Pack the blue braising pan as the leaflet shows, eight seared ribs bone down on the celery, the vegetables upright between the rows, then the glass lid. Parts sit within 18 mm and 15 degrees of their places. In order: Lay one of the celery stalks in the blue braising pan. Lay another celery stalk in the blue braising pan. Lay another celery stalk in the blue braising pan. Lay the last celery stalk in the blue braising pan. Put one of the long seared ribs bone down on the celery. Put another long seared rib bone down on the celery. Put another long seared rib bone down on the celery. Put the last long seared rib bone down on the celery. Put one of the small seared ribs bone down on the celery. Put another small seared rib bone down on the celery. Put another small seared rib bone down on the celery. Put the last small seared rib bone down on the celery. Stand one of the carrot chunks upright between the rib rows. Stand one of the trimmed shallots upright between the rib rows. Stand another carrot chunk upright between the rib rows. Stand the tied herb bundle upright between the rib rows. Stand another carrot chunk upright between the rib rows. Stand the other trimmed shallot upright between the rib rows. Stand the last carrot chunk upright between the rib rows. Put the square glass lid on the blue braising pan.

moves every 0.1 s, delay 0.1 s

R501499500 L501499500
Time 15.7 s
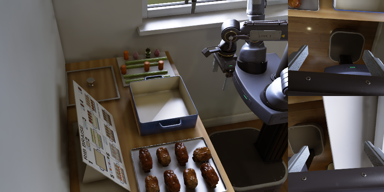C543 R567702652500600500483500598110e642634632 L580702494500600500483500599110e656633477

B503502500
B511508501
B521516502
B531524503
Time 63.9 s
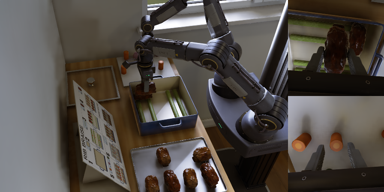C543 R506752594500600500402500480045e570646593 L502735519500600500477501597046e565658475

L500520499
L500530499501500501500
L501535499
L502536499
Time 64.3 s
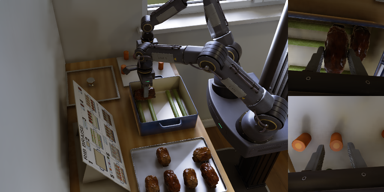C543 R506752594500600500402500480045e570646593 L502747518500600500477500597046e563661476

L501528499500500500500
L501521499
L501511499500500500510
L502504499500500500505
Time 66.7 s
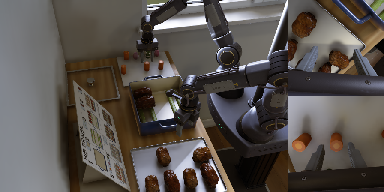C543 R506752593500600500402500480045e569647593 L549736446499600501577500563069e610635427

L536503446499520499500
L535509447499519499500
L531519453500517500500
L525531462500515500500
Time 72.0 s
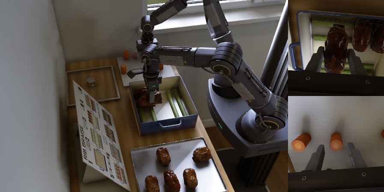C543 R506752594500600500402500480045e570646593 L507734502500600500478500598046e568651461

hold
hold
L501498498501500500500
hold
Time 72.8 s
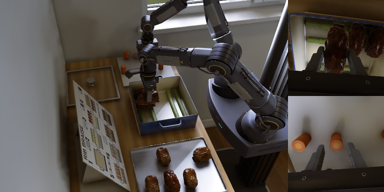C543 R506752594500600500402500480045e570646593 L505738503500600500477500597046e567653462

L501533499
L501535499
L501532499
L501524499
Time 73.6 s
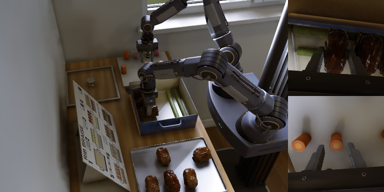C543 R506752594500600500402500480045e570646593 L505757503500600500477500597055e561659464

hold
hold
L501497499
L501490499
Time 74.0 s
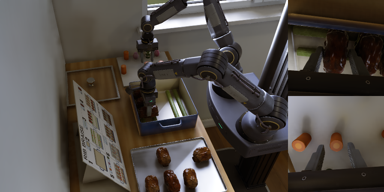C543 R506752594500600500402500480045e570646593 L505757503500600500477500597051e561659464

L501479499500502500500
L502463498500507500500
L503452493500512500500
L508458474500519500500
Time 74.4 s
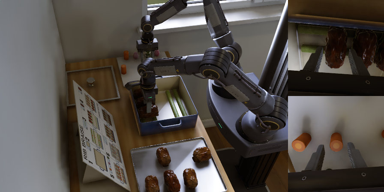C543 R506752594500600500402500480045e570646593 L505746502500600500484500599051e566654461

L513473453500524500511
L516488441500526500500
L517496437500527500500
L518500436500527500500e521493455
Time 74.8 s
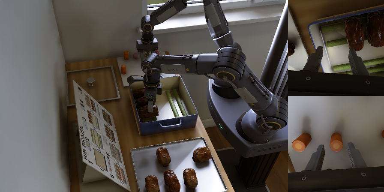C543 R506752593500600500402500480045e569646593 L510736482500600500519500598060e575647443

L518500436500528500500
L518499435499528500500
L518499435499528500500
L517499436500527499500
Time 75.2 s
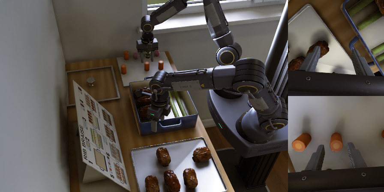C543 R506752593500600500402500480045e569646593 L517736455499600500557500582062e586645427

L517501436500527499500
L518505436500526500500
L517511439499525500500
L514524449499521500500
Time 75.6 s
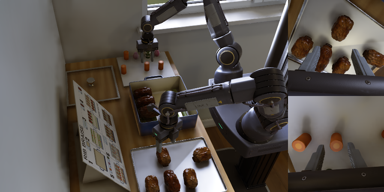C543 R506752593500600500402500480045e569646593 L524738428500600501584500555062e595645416

L510535462500516500500
L508532475500511500500
L505522485499506500500
L503510493499503500500
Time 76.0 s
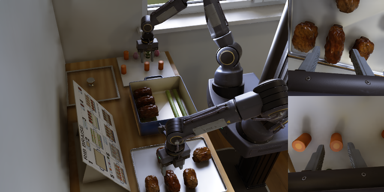C543 R506752593500600500402500480045e569646593 L528750413500600501594499535062e594650410

hold
hold
hold
hold
L500508500500502501507
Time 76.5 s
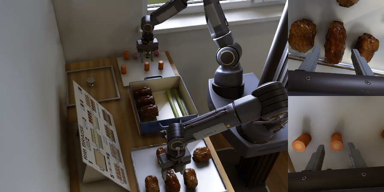C543 R506752593500600500402500480045e569646593 L528752412501600500594499534062e593650410

L499518501500504501500
L499522500500504500500
L500518500500502500472
L501510500
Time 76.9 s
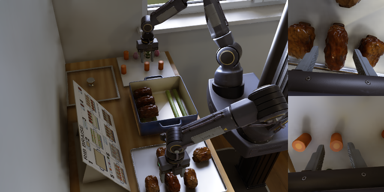C543 R506752593500600500402500480045e569646593 L527759412500600500596500529069e590653408

hold
L501500500
hold
hold
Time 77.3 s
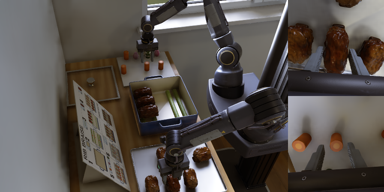C543 R506752593500600500402500480045e569646593 L527761412500600500596500529048e589654408

L501498500
L501490500
L501478500500500500493
L501461500500498500504
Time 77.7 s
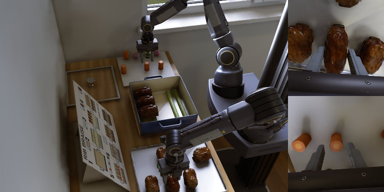C543 R506752593500600500402500480045e569646593 L527758412500600500596500529046e591652409

L500447501500494500500
L498440508500485501500
L496444518500477500500
L492462536500470500500
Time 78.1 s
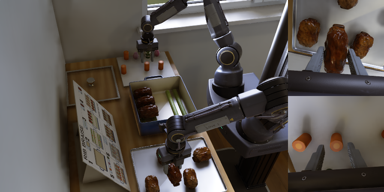C543 R506752593500600500402500480045e570646593 L527737414500600500590500544046e599644415

L487485553500466500500
L485497562500464500500
L484498566500462500500
L485498565501463500500e474503523
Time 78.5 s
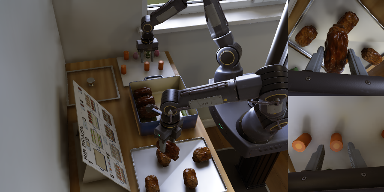C543 R506752593500600500402500480045e569646593 L521730437500600500557500582046e591643424

L485499564501464500500
L484499564500465501500
L485500563500467501500
L486503562501471501500
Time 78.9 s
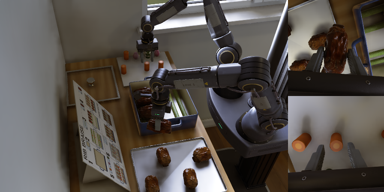C543 R506752593500600500402500480045e570646593 L514730465500600499509501600046e580644438

L487507554500477500500
L491508539500485500500
L495506525501491501500
L498503511501496501500
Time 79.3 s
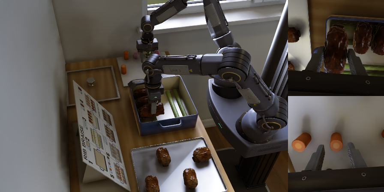C543 R506752594500600500402500480045e570646593 L509734486500600499479501598046e573648450

L500500502
hold
hold
L501506499
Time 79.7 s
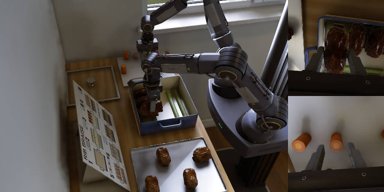C543 R506752593500600500402500480045e570646593 L509734487500600500477500597046e572648450

L501515499
L501526498
L501534498
L501535499
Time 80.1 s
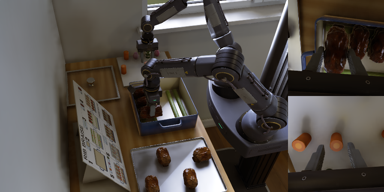C543 R506752594500600500402500480045e570646593 L508745487500600500477500597046e569651451

L501532499
L501524499
L502516499500500500510
L502508500500500500505
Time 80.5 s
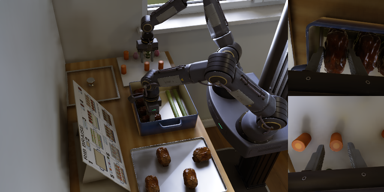C543 R506752594500600500402500480045e570646593 L508756487500600500477500597046e565655452

hold
hold
L501498499
L501489499
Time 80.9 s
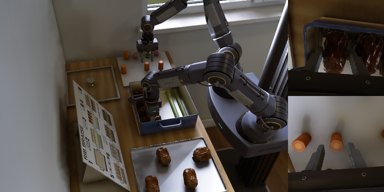C543 R506752594500600500402500480045e570646593 L509757487500600500477500597051e565655452

L501477499
L504460498
L509449493500499500518
L526458480e531476479
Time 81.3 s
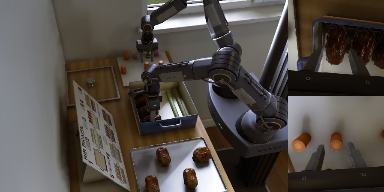C543 R506752594500600500402500480045e570646593 L511739485500600500476500597051e571649450

L543477466500498500500
L552491458
L556497456
L556500457500499499500
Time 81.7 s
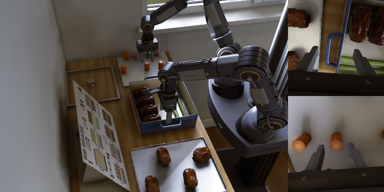C543 R506752593500600500402500480045e569646593 L529736470499600500475500597069e590639438

L557501456500498499500
L556505456
L553512458500498499500
L544526465
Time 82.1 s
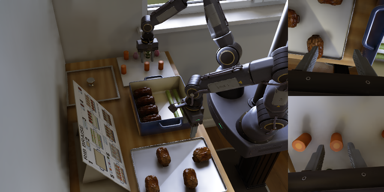C543 R506752593500600500402500480045e569647593 L553738452500600500472500596069e612634429

L533538474
L523536483
L514524490
L507511495
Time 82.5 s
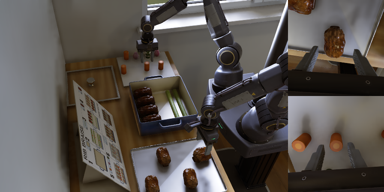C543 R506752593500600500402500480045e569647593 L563752444500600500472500596069e612635427

L503503498
hold
hold
L499508500500498501500
L497517499500497501500
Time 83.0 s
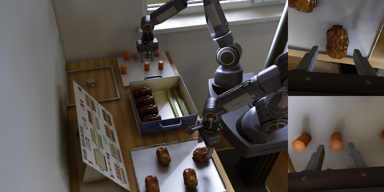C543 R506752593500600500402500480045e569647593 L563753443500600500472500596069e610635427

L498521499
L499519499500499500474
L501511500
L501503500
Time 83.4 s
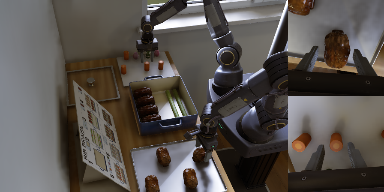C543 R506752593500600500402500480045e569647593 L562762443500600500469500595069e601637427

hold
hold
hold
L501498500
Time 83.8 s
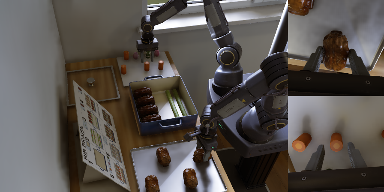C543 R506752593500600500402500480045e569647593 L562762443500600500469500595050e601637427

L501491500
L501480500500500500493
L501464500500500500504
L501451501
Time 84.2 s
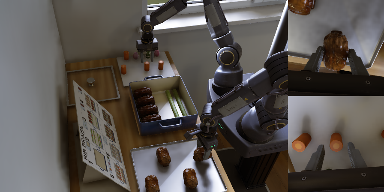C543 R506752593500600500402500480045e569647593 L562756443500600500469500595049e610635427

L499442506500501500500
L497444515
L492461534500502500504
L488482551500502500500
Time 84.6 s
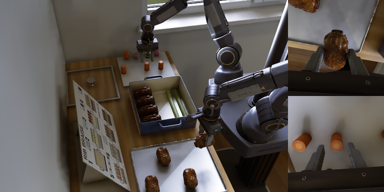C543 R506752593500600500402500480045e569647593 L561733448500600500470500595049e624633428

L485495561500502500500
L485498564501502500500
L486499563501502500500
L486499564501502500500
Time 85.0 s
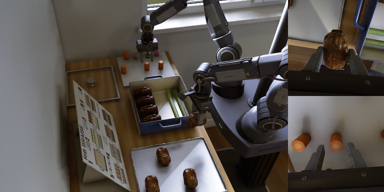C543 R506752593500600500402500480045e569647593 L555731473500600500473500596048e607633435

L486500563500502501500
L486500562500502501500
L486499563501502500500
L485499563501502500500
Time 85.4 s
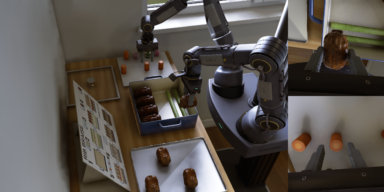C543 R506752594500600500402500480045e569646593 L549731500500600499476501597048e591636450

L485500562501502501500
L486501562501502501500
L487504557
L488507551e478522539
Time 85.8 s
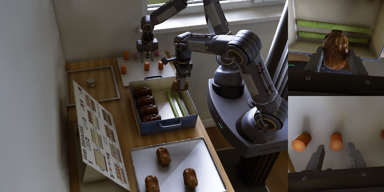C543 R506752594500600500402500480045e569646593 L542732530500600499479501598048e580643469

L491508537
L495507524
L498503511500501501500
hold
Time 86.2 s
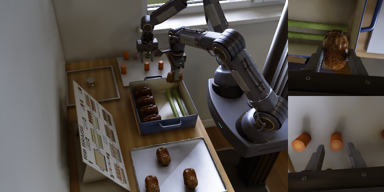C543 R506752594500600500402500480045e570646593 L539735542500600499479501598048e576649479

hold
L501499499501500500500
L501499499
hold
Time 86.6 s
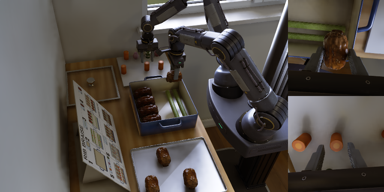C543 R506752594500600500402500480045e569646593 L539735542500600500479500598048e576649478

hold
hold
L501507499
L502516499
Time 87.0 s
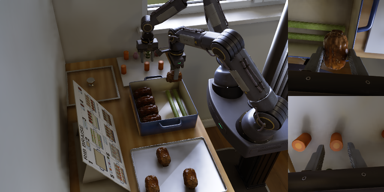C543 R506752594500600500402500480045e569646593 L539736542500600500479500598048e575649479

L502526499
L501533499
L501535499500500500500
L501533499
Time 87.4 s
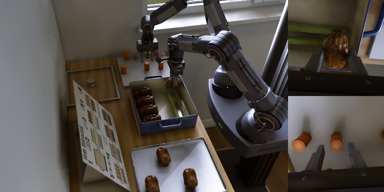C543 R506752594500600500402500480045e569646593 L539750542500600500479500598048e572653482

L501525499
L501516499500500500510
L502507499500500500505
hold
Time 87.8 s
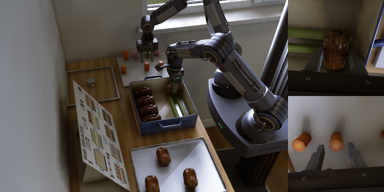C543 R506752593500600500402500480045e569646593 L539758542500600500479500598052e570656484

hold
hold
hold
L501498499
L501490499
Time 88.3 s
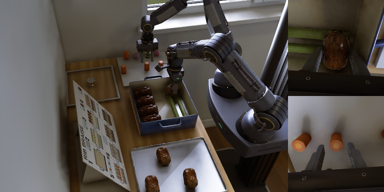C543 R506752594500600500402500480045e569646593 L539758542500600500479500598053e570656484

L501480499500502500500
L501465499500506500500
L500454495500510500500
L497455478500516500500
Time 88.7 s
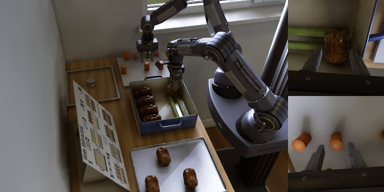C543 R506752594500600500402500480045e569646593 L539747542500600500485500599053e573651480

L494468459500522500515
L491482445500524500500e501489451
L490494439500524500500
L490499436500525500500
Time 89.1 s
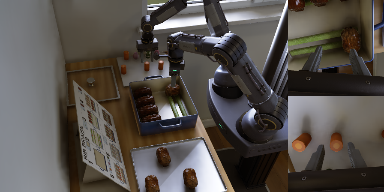C543 R506752593500600500402500480045e569646593 L535736524500600500517500599053e575646460

L491500437499525500500
L491499437499526500500
L490500437500527500500
L490500436500527500500
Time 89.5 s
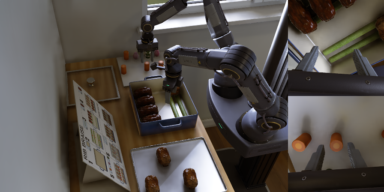C543 R506752594500600500402500480045e569646593 L531736497500600500552500585068e579645441

L489500435499527500500
L490499436499526500500
L491500438500524500500
L490507438500523500500
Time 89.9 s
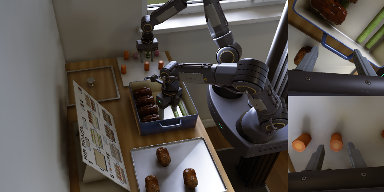C543 R506752594500600500402500480045e569646593 L525736470500600500581500559068e585646426

L491516443500522500500e503513472
L493528453499519500500
L495536465499515501500
L497532478500510501500
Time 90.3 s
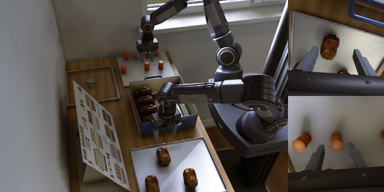C543 R506752593500600500402500480045e570647593 L521745448500600500595500533068e584652416

L499522486500506500500
L500511494
hold
L501499500
